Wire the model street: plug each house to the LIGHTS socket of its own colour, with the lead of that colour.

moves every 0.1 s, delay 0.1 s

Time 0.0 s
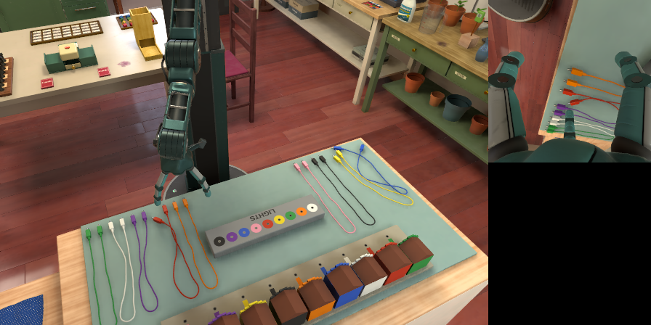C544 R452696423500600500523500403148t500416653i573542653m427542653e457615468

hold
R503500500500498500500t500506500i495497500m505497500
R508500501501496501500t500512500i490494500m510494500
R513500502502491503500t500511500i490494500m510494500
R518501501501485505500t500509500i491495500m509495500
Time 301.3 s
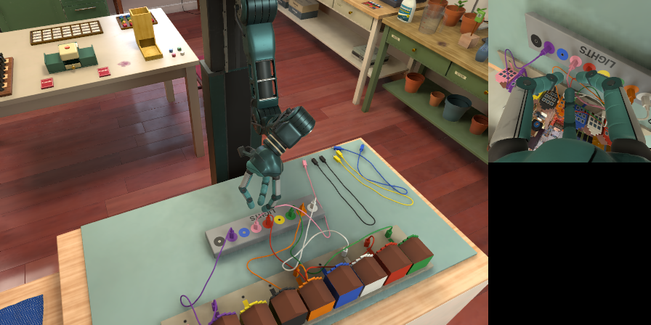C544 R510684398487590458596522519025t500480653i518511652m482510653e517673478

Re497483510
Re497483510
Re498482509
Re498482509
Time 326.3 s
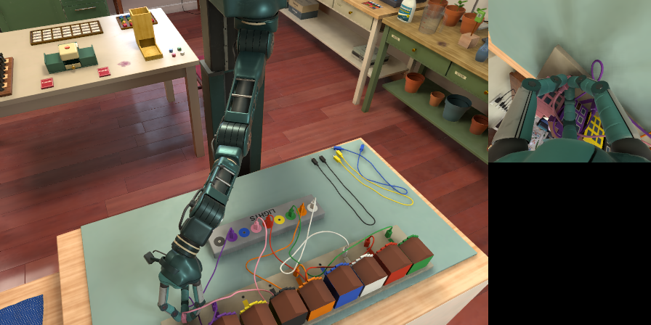C544 R465703331502588452583525549004t500487652i504502651m489506652e492658433

R500512501501500499500t500521488i476486481m527484480
R499513499502500497500t500522487i476486479m528484478
R499512498505500495500e494475491
R500512498507500498500
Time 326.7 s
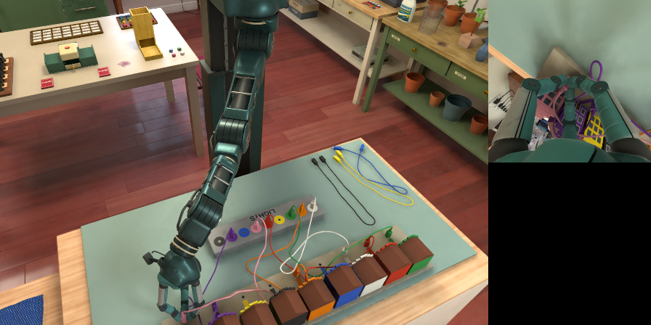C544 R465703332505588454584522550003t500487651i503502650m489506652e491655431

R502511499506500504500
R503512499502500507500
R503513500499500506500
R502513501499500501500
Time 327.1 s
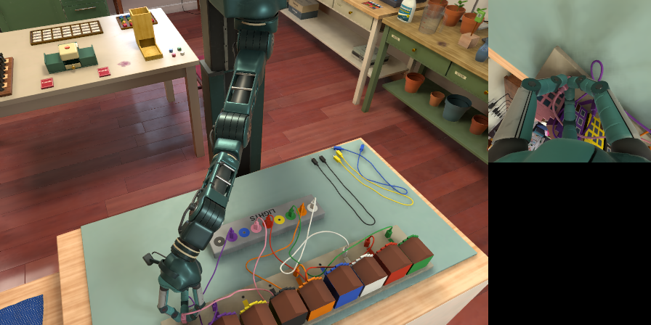C544 R465703331500590457583524551003t500487651i503502650m489506652e492647428

R500513500500500496500
hold
hold
hold
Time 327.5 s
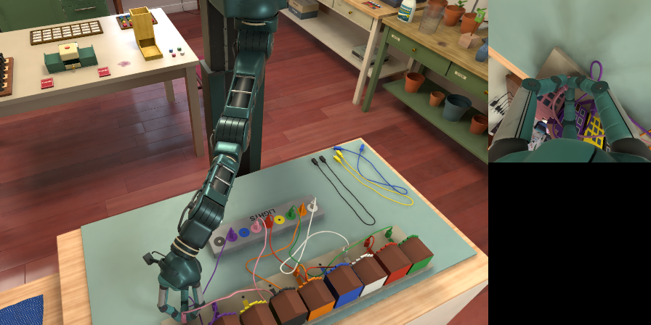C544 R465703332503589455583523550003t500487651i503502650m489506652e491653430

R501513500499500499500
R500513501498500498500
R499513499501500496500
R499512498505500495500
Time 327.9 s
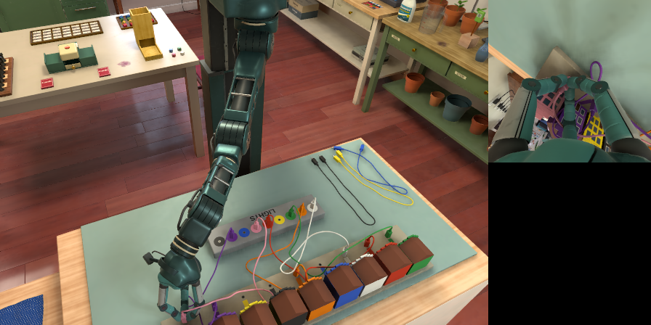C544 R465703332504588453584523550003t500487651i503502650m489506652e491657432

R500512498506500498500
R501512498504500502500e502471491
R502513498501500505500e506509501
R503513500498500505500
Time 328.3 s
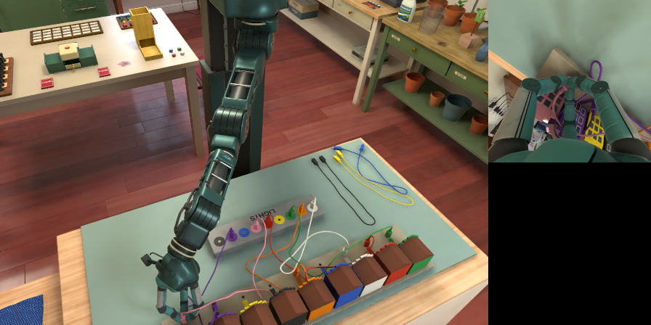C544 R465703331505590457584520551003t500487651i503502650m489506652e490643428

R502514502498500501500
R500513501500500497500
R500512500501500496500
hold
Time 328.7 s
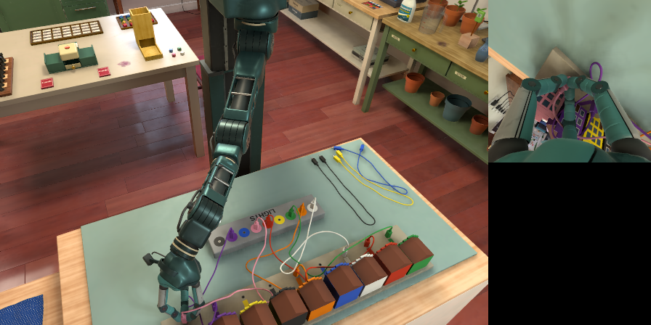C544 R465704332504589454583522550003t500487651i503502650m489506652e491655431

hold
R501504500
R501498500
R501497500
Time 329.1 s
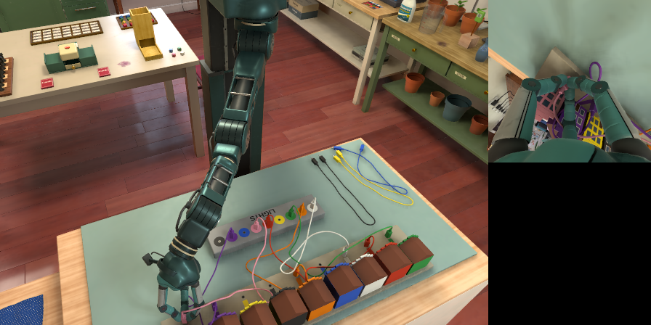C544 R465704332505589455584521551002t500487651i503502650m489506652e491655431

hold
R501497501500500500500t500520489i479488483m526485482
Rt500515492i484491488m521488487
Rt500517491i483490487m522487485
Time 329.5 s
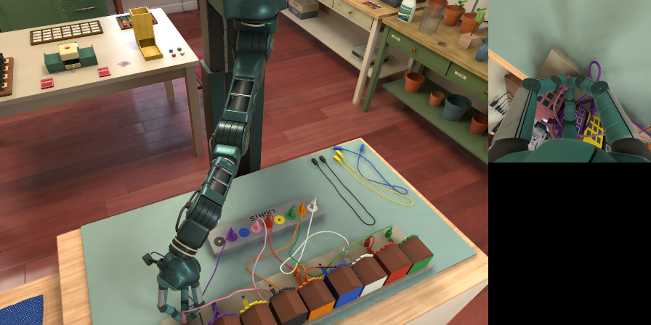C544 R465704332505590456584520551002t500487652i503501650m489506652e491656431

R500498500i482490486m523487484
R500499501t500512493i489494491m517490488
Rt500501498i503502499m504498496
Rt500494500i514508502m495503499
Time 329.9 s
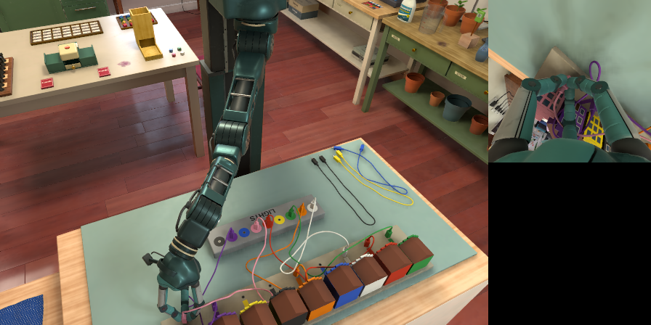C544 R465703332505589456584521551003t500486652i503502650m489506652e491655431

R499499502t500493501i516509503m493504500
R499498502t500494501m493504501
R500499501t500497501i506503502
R500498500m499501500
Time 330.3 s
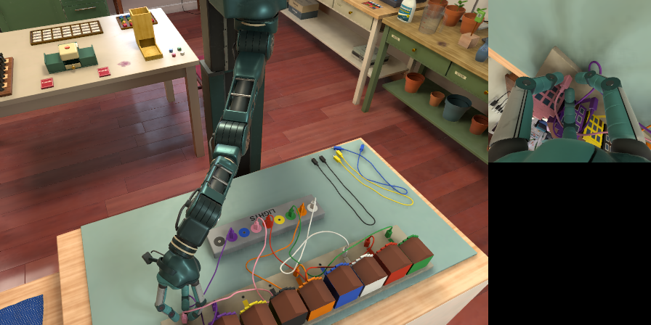C544 R465703332505589455584521551024t500479652i517510652m482510652e491656432

Rt500501500
Ri499500500
hold
hold
R500501500496500500500
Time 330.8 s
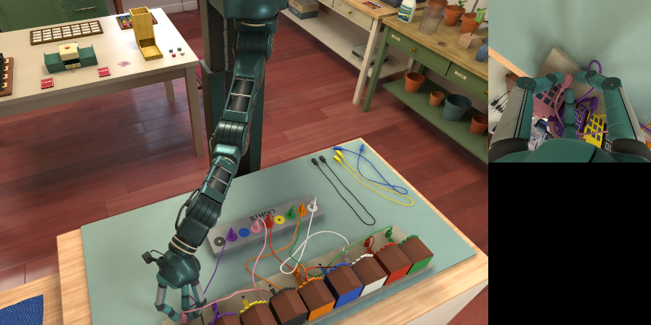C544 R465702332505589455584521551025t500480653i518510653m482511652e491656432

R500502500491501500500
R500503501489501499500
R501501500490500499500
R501501500494500500500
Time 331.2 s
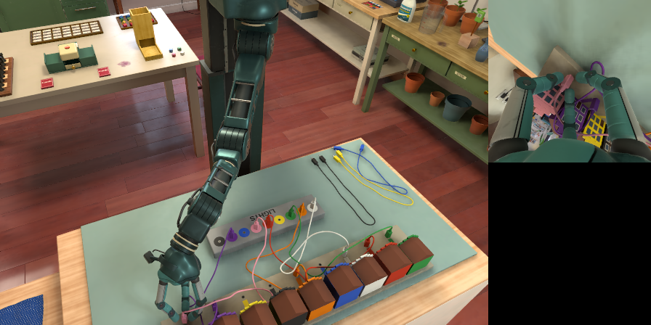C544 R465703332505583445584526547024t500480652i518510653m482511652e491665436

hold
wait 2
R500500500
Rt500503500i498499500m502499501
Rt500505500i496497500m503498500
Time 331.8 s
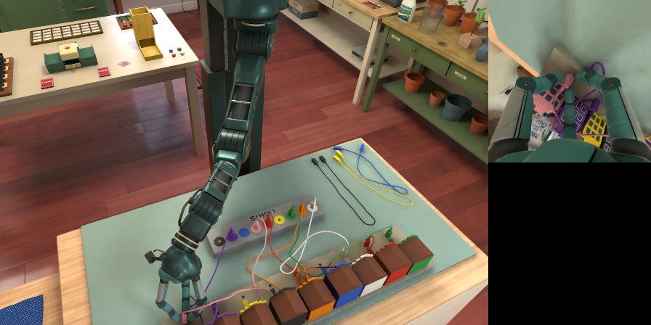C544 R465703332505582442584527546024t500480652i517510653m482511652e491668438

Rt500505500m504498500
Rt500505500i495497500m505497500
Rt500505500i495497500
Rt500500499i495497500m504498500
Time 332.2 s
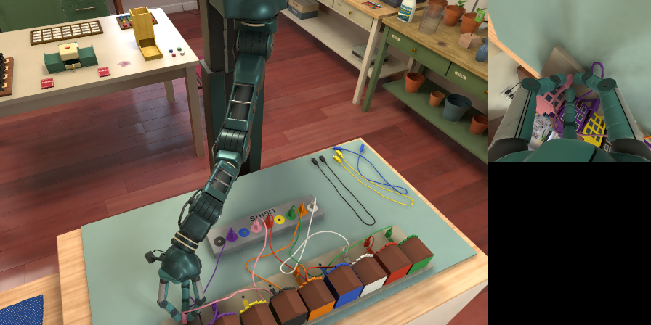C544 R465703332505582442584527546013t500485653i512507653m486508653e491668438

Ri495497500m500500499
Rt500499499i495497499m500500499
Ri495497499
Ri495497500
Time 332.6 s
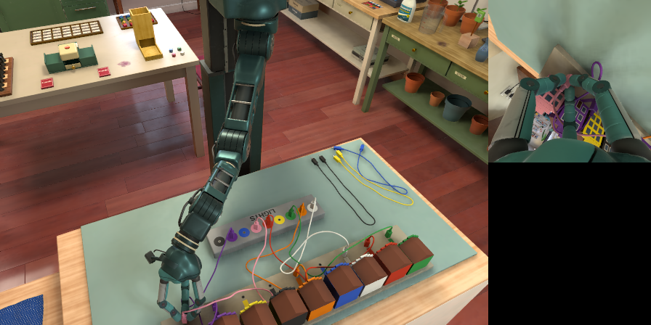C544 R465703332505582442584527546009t500484652i506504653m486508652e491668438

Ri499499500m501499500
Rt500505498i495497496m506497497
Rt500506498i493496495m508495497
Rt500506497i492496495m508495496
Rt500506497i492495495m509495496
Rt500507497i491495494m509495495
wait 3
R500499499
hold
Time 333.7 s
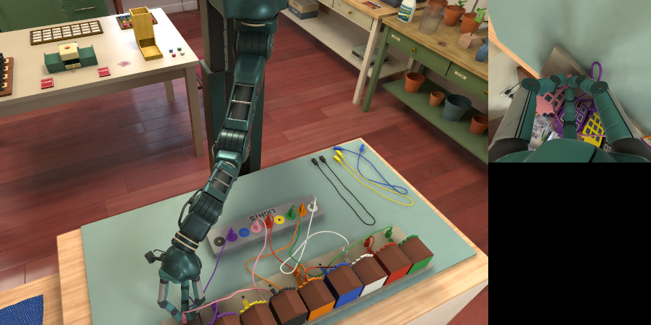C544 R465703332505582443584527546005t500486652i504502652m488507652e491668438

Rt500507497i491495494m510494495
Rt500508496i489494493m511494494
Rt500510495i488493492m512493493
Rm513492492
R500500499501500500500t500515492i481489486m520489487
R500501498505499499500t500516492i480488485
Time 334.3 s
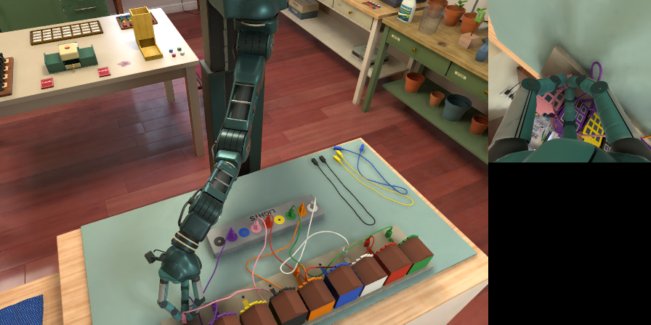C544 R465703332505582443584527546005t500486652i504502652m488507652e491668437

R500502498508499499500t500517491i479488484m521488486
R500503498509499499500i479488483m522487485
R500505499507499500500t500518490i478487482m523487484
R500507500502499500500t500519489m524486483
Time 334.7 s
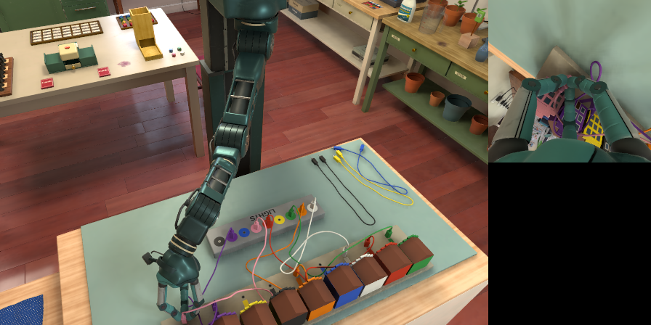C544 R465703332507587452584521550003t500487652i503502651m489507652e490660433

R500509500501500498500i477487481m525486482
R499509499503500495500t500520488i476486480m526485481
R499508497506500497500
R501508497506500502500t500521487i475486478m527485480
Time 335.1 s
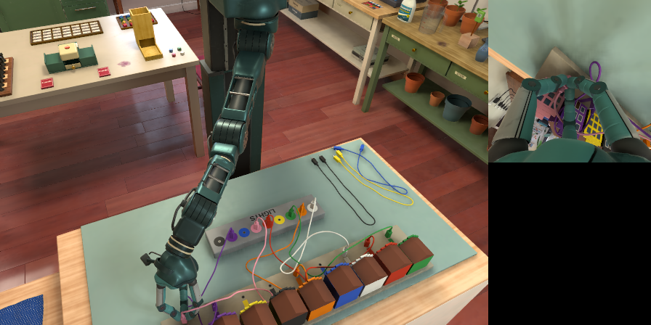C544 R465703332510588454584517551002t500487651i502501651m489507651e489655432

R503508497504500505500
R503509499500500507500
R503509500498500504500
R501509500498500498500
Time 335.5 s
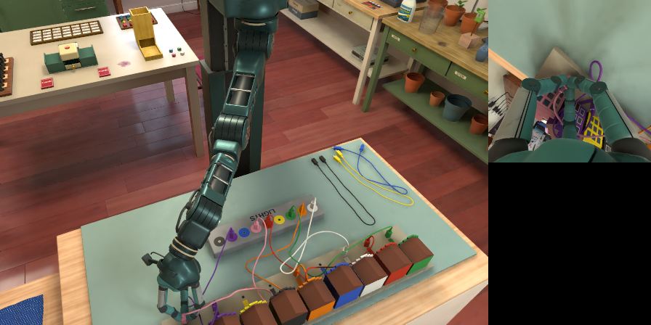C544 R465703332503590456583522552002t500487651i502501651m489506651e491650429

R499509499500500495500
hold
hold
hold
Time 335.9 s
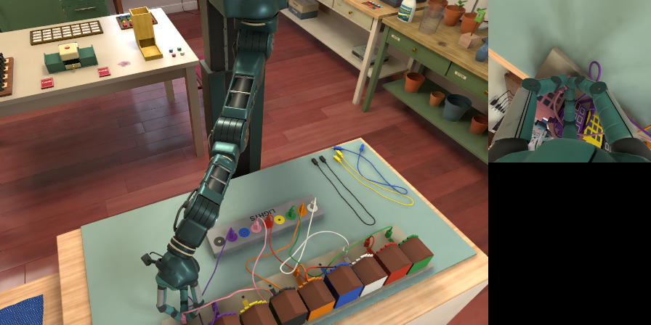C544 R465703332507589455584519551002t500487651i502501651m489507651e490653431

R501502500
R501497501
hold
R500497500t500516491i482489485m521488486
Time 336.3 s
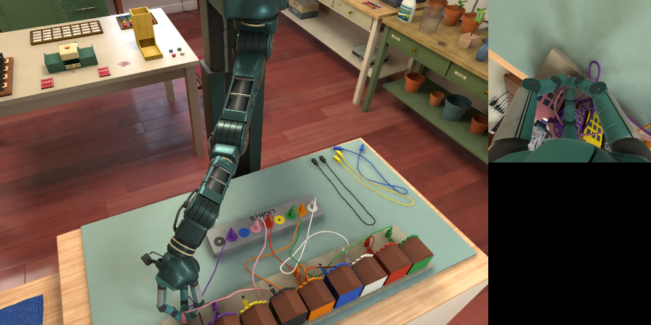C544 R465703332507590456584519551002t500487651i502501650m489507651e490655431

Rt500517491i481489484m522487485
R500497500t500519489i478487481m524486482
Rt500520489m525485482
R500498500t500514492i486492487m519489487
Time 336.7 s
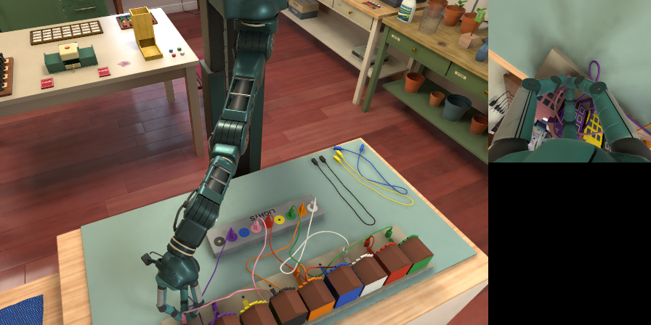C544 R465703332507590456584519551002t500487651i502501650m489507652e490655431

R500499500t500502498i502501497m505497496
Rt500494501i514508502m495503501
R500499501t500493501i517510503m493504501
R500498501t500493501m493504501
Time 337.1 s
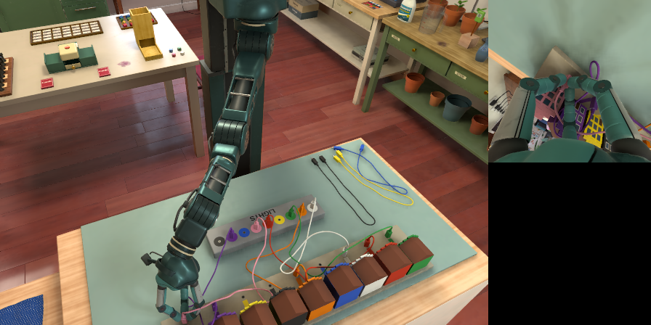C544 R465703332507589456584519551011t500484652i508505650m486508652e490655431

Rt500496501i507504502m496502501
R500500501t500499500i502501501m499501500
Rt500501500
hold
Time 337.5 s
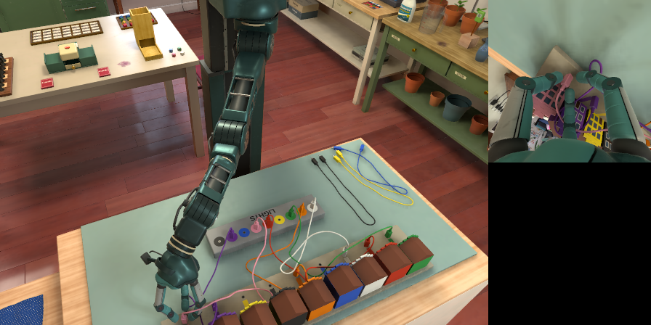C544 R465702332507589456584519551026t500479653i518511653m482511653e490655431

R500500500m501500500
hold
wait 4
R501500501
hold
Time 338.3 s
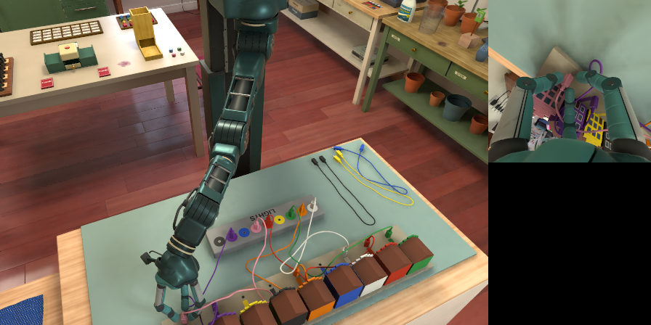C544 R465702332507589456584519551024t500480653i518510653m482510652e490655431

hold
R500500500
hold
R499497501
R499492503
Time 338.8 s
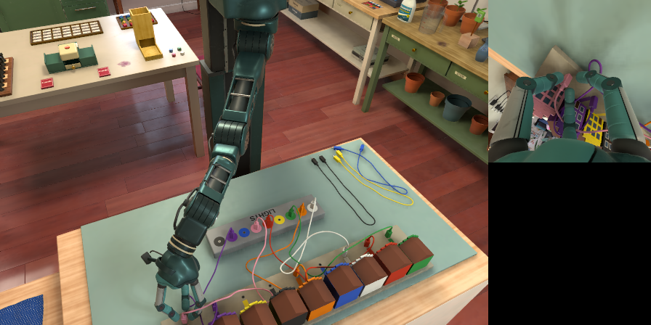C544 R465702332507589456584519551024t500480653i518510653m482510652e490656432

R499483505
R499471506
R499462506501500500500
R499457507503500500500
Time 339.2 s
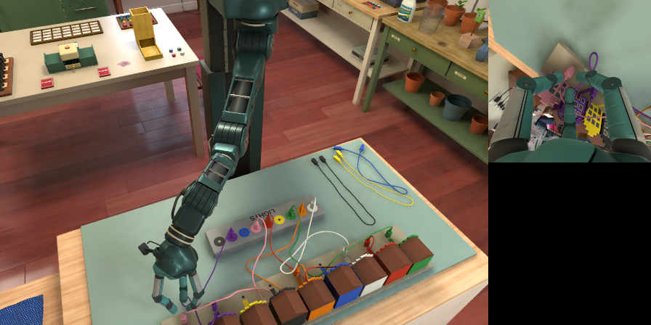C544 R465693334507589456584519551024t500480653i518510653m482510652e490658432

R499455508
R500454511
R504463516499500500500
R509475521498500500500
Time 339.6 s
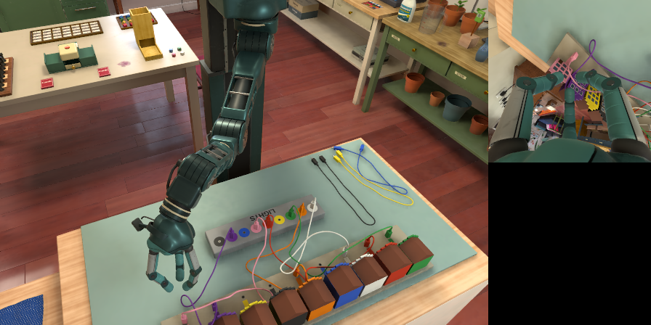C544 R465674338507590457584518552024t500480653i518510653m482510652e489653431

R512489521
R510496516
R506500509
hold
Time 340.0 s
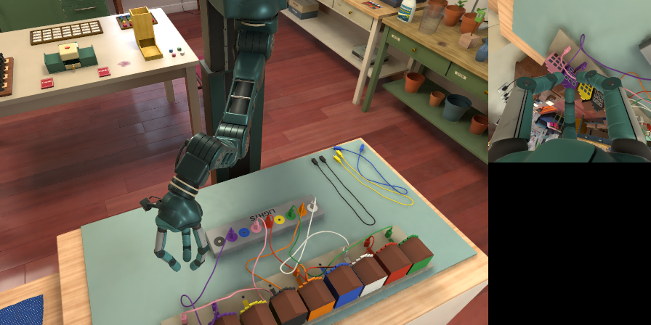C544 R468670346506589456584519551024t500480653i518510653m482510652e491660433

hold
hold
hold
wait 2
R500501500e500500502
